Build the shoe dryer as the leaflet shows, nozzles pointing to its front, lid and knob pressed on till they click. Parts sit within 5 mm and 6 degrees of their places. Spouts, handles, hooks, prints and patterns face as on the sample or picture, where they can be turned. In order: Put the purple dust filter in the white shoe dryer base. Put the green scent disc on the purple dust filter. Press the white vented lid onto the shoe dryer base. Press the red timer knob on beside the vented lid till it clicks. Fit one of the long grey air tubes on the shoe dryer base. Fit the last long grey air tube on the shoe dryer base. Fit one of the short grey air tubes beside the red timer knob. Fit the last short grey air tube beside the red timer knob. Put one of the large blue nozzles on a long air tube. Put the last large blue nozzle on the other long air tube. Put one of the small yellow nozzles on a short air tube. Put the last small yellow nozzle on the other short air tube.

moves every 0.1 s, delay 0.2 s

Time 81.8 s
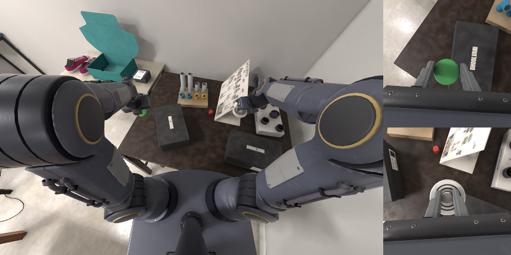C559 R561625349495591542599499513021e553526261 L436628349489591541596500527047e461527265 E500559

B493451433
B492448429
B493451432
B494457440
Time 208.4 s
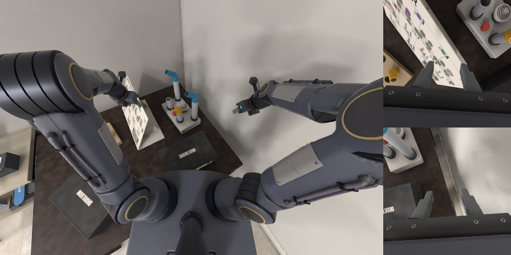C559 R561629349487591540595500530053e560527264 L419635362503595531599501487049e443533285 E500559

L451520484502481502500
L451522484503480502500
L452524485504480502500e485512517
L453526486504481502500
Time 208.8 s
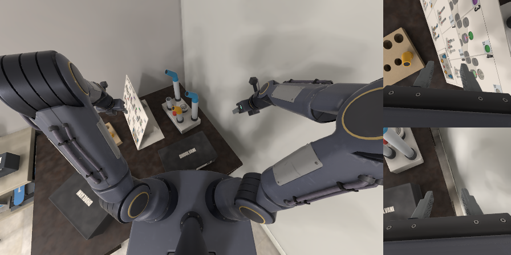C559 R561629349487591540595500530053e560527264 L398643356491594533599504516049e438535288 E500559

L456528487504482501500
L455531487505482501500
L458534488505483501500
L461536489505483501500
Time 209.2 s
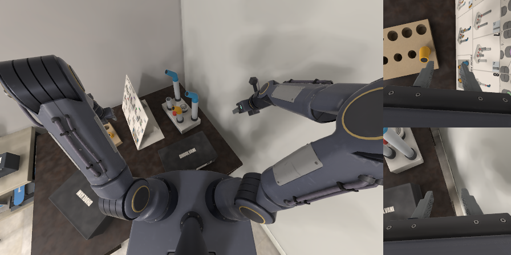C559 R561629349487591540595500530053e560527264 L378655350480592534590503543049e430541295 E500559

L468538492505484501500
L474538494505487501500
L483533496503493501500
L492523498
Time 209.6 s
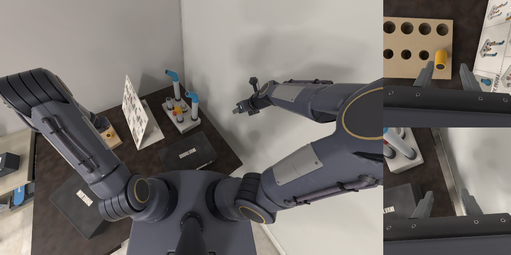C559 R561629349487591540595500530053e560527264 L363671347471589535577501563049e414551299 E500559

L498511500501500500500
hold
hold
hold
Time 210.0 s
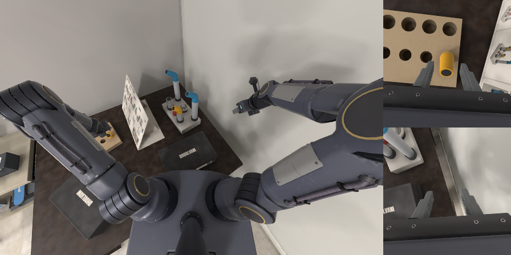C559 R561629349487591540595500530053e561527264 L359680346469588535575500566049e402559298 E500559

hold
hold
L502499499
L502500499
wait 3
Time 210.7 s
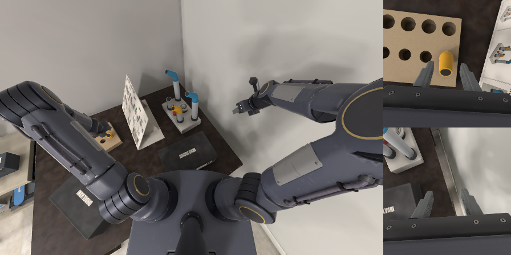C559 R561629349487591540595500530053e560527264 L360680347469588536575499566049e401559297 E500559

L498508502500501501500
L496518504499502501500
L494526506
L493528509
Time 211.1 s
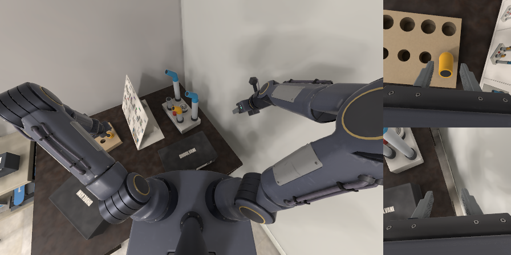C559 R561629349487591540595500530053e560527264 L359682347469588536575500566049e400560298 E500559

L492529508
L493526507
L495518505
L497512503
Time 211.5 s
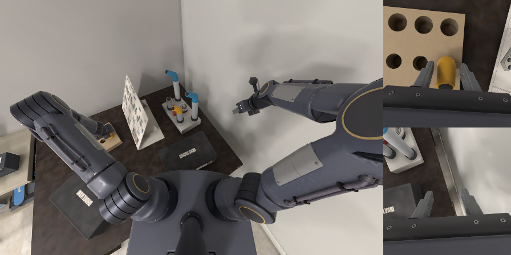C559 R561629349487591540595500530053e561527264 L356694351469588535576501565049e395571302 E500559

L499506502
hold
hold
L501498499500500500460
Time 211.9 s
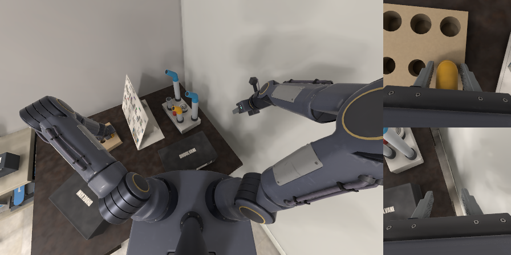C559 R561629349487591540595500530053e561527264 L354699352469588535576501565049e392577304 E500559

L501498499500500500460
L501499499501500500460
hold
L500499499500500500500
L500499499500500500460
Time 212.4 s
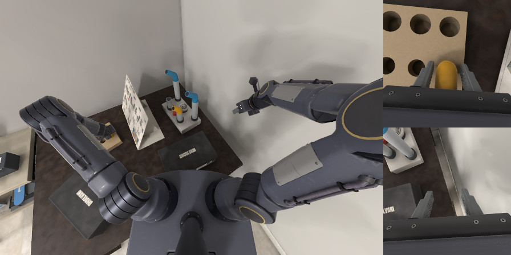C559 R561629349487591540595500530053e560527264 L354699352469588535576501565049e392577303 E500559

L501499499500500500490
L501499498500500500490
L501499499500500500490
L500499499500500500490
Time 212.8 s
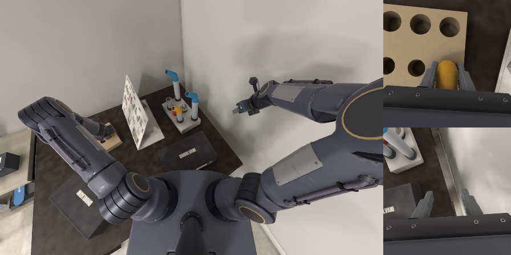C559 R561629349487591540595500530053e560527264 L354699352469588536576500565035e392577303 E500559

hold
hold
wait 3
L501490499
L501481499
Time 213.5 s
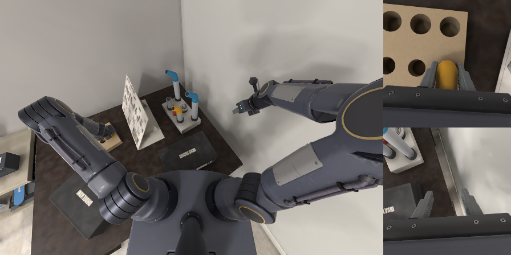C559 R561629349487591540595500530053e560527264 L354699352469588536576500565035e392577303 E500559

L501474500
L501471500
L503463501
L507456502500501500500
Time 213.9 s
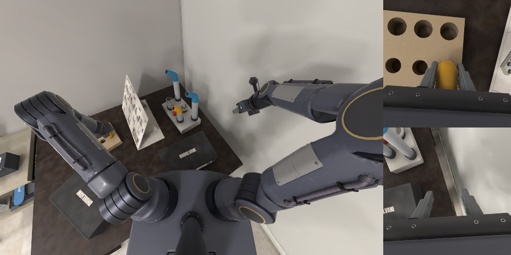C559 R561629349487591540595500530053e561527264 L355691353469588536576500565035e395572303 E500559

L513450506500504500500e540467503
L518448510500508500500
L524447514500511500500
L528450515500513500500
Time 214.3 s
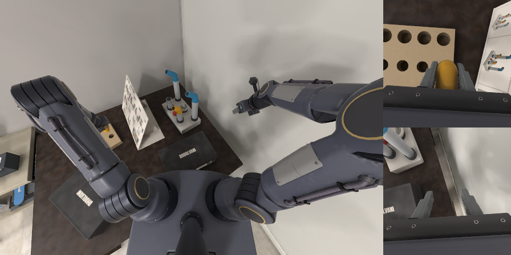C559 R561629349487591540595500530053e560527264 L358673354471588537579500562035e408559304 E500559

L532453517500514500500
L535456519500516500500
L537459521500517500500
L539460522500518500500
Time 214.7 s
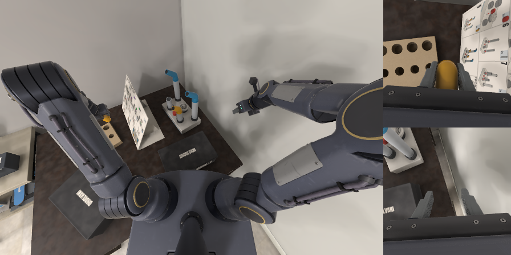C559 R561629349487591540595500530053e560527264 L370652361478588542589500546035e422546299 E500559

L542463522500518500500e520488490
L544465524500519500500
L544469524500519500500
L544472524500519500500
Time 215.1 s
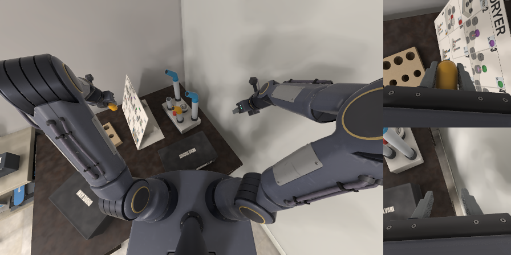C559 R561629349487591540595500530053e560527264 L387636371490588546598500521035e430539293 E500559

L548474525500521500500
L550477526500522500500
L551481527501522500500
L552484527501522500500
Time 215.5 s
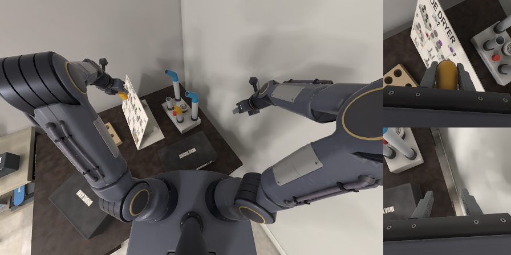C559 R561629349487591540595500530053e560527264 L406625381503589546600501492035e435537291 E500559

L552489527500523499500
L551494526500523499500e509514523
L551502526500523499500
L552510526501524500500
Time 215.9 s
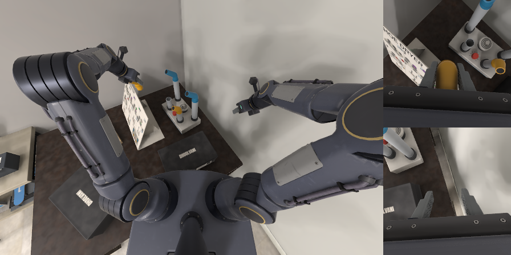C559 R561629349487591540595500530053e560527264 L428619393518589543592500460035e437540296 E500559

L546520523501523500500
L542529520500521500500
L534538516500518499500
L528546513500516499500
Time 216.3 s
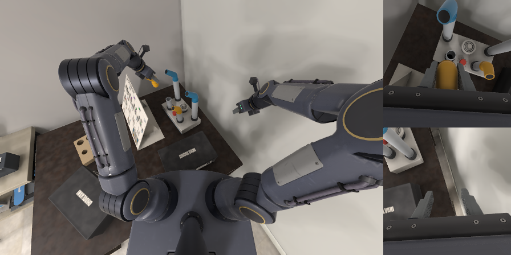C559 R561629349487591540595500530053e560527263 L449625404532589534573500432035e441549308 E500559

L517549509501511500500
L511549505501506500500e504528519
L506540501
L502527499
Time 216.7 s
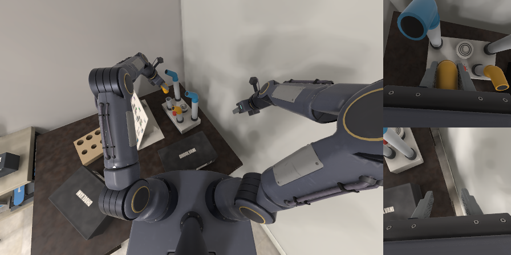C559 R561629349487591540595500530053e560527263 L459645409538588527557500418035e442562319 E500559

L499513499
L499504499500500500500
hold
hold
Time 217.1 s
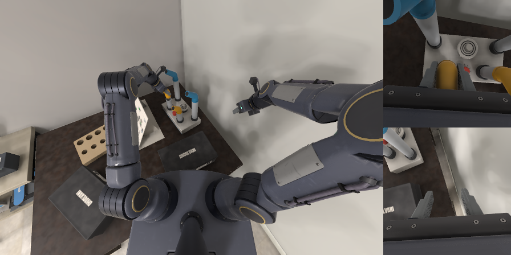C559 R561629349487591540595500530053e560527263 L460655409539588527557500418035e443568323 E500559

L500504499
L500510499
L499512499
L499510499
L500510498
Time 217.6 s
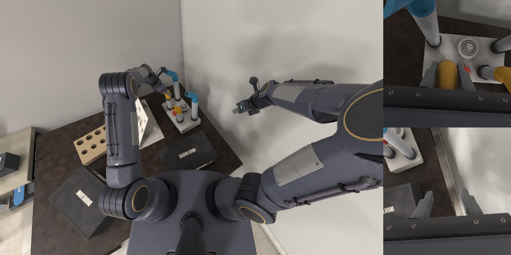C559 R561629349487591540595500530053e560527263 L460657410539588527557500418035e442570324 E500559

L500511498
L500513499
L500519499
L501523498
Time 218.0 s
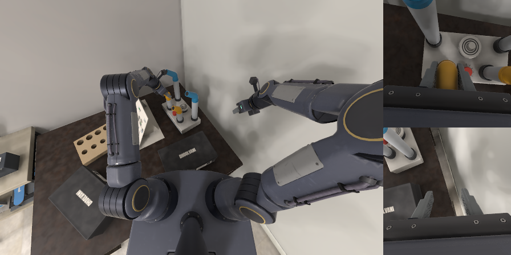C559 R561629349487591540595500530053e560527263 L460661410539588527557500418035e442571325 E500559

L501525498
L501520498
hold
hold
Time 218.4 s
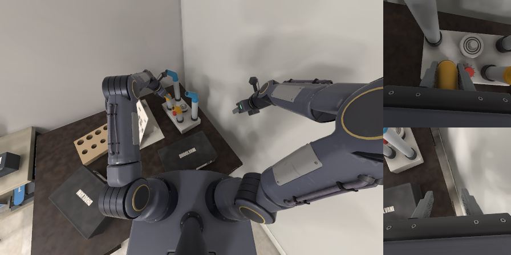C559 R561629349487591540595500530053e560527264 L460665410539588527557501418035e441574327 E500559

L501506498
L501501498499501501514
L501499498
hold
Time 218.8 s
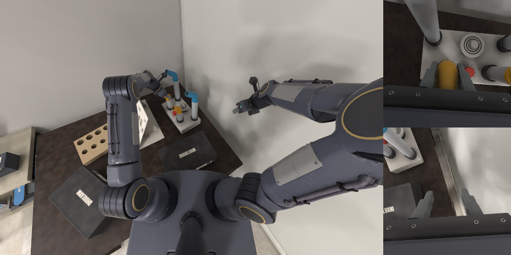C559 R561629349487591540595500530053e560527264 L460665410539588527557500418035e441574327 E500559

hold
hold
hold
L500497499
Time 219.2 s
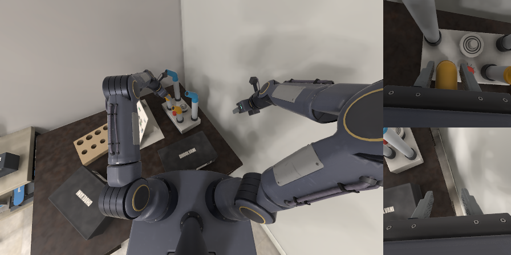C559 R561628349487591540595500530053e560527263 L460665409538589526556500417049e442574326 E500559

L499488499
L499478499
L500469499
L500464497500500500521
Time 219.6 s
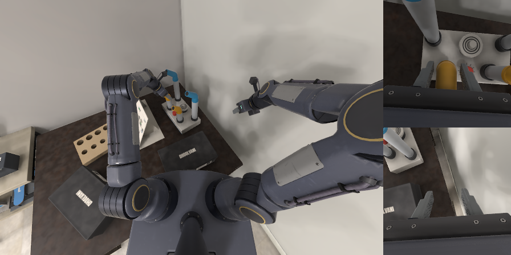C559 R561629349487591540595500530053e560527263 L460663409538589526556500417049e442573326 E500559

L498460487e502473484
L495460475e500465477
L494460465e496460470
L493462459e493460464
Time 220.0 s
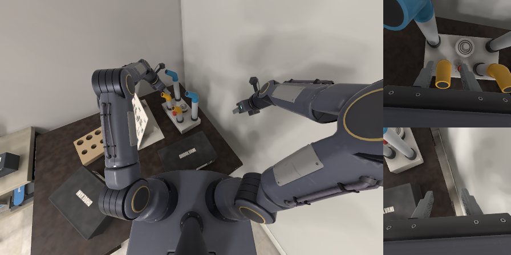C559 R561629349487591540595500530053e560527263 L459648406538589526556500417054e442564321 E500559

L493465457e492463462
L493469460e492469464
L494474469e494478471
L496482479
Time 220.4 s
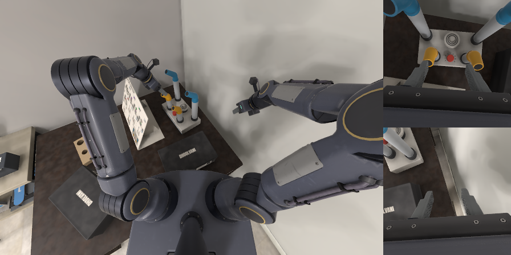C559 R561629349487591540595500530053e560527263 L456632390538588527556501417070e440547306 E500559

L498491489
hold
hold
L500499499
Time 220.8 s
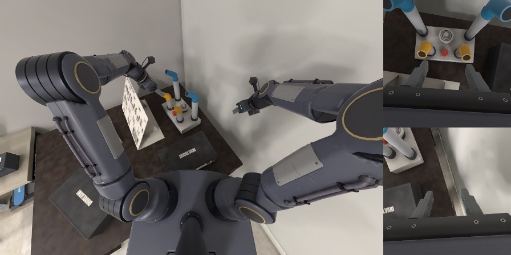C559 R561629349487591540595500530053e560527264 L455626383538589526556500417070e438540297 E500559

hold
hold
hold
L499499499
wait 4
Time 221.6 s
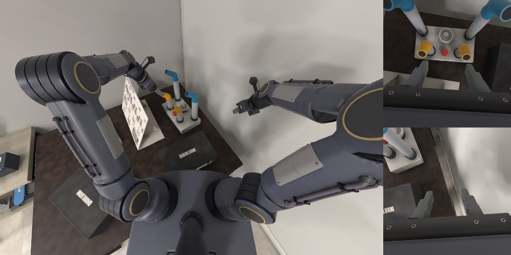C559 R561629349487591540595500530053e560527263 L455626383538589526556500417070e437540296 E500559

hold
hold
hold
hold
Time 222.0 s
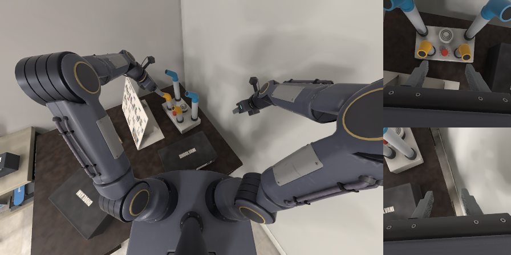C559 R561629349487591540595500530053e560527263 L455626383538589526556500417070e437540296 E500559

hold
hold
hold
hold
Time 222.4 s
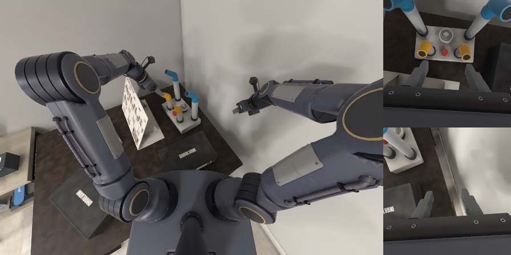C559 R561629349487591540595500530053e560527263 L455626383538589526556500417070e437540296 E500559

done
